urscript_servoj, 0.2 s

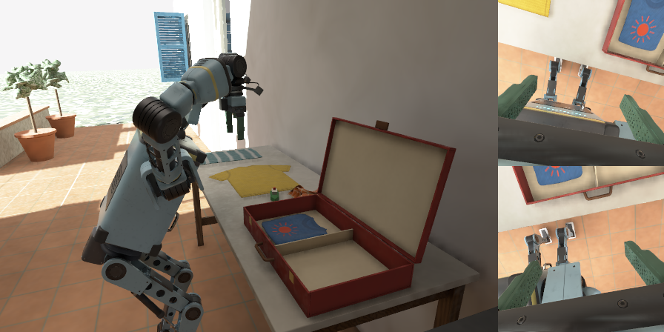R joints 46 139 26 104 -28 109 -149, 281 -328 1259, 0 0 -100, 0 -100 0, 110. L joints 168 3 -79 68 133 -115 80, 365 -21 1275, 0 0 -100, 0 -100 0, 110. Torso joints 354. Base. Camera -26 -1317 1480, 32 90 -31, 94 -35 -3
servoj([0.8030, 2.4237, 0.4590, 1.8179, -0.4974, 1.8979, -2.6017]) # right
rq_move(0) # right
servoj([2.9301, 0.0527, -1.3817, 1.1903, 2.3217, -2.0105, 1.3967]) # left
rq_move(0) # left
set_torso([0.354])
set_base([0.000, 0.000, 0.0000])

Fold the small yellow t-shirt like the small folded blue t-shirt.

servoj([0.8025, 2.4252, 0.4599, 1.8178, -0.4966, 1.8976, -2.6012]) # right
servoj([2.9297, 0.0547, -1.3814, 1.1925, 2.3219, -2.0098, 1.3971]) # left
set_base([0.001, 0.031, -0.0030])
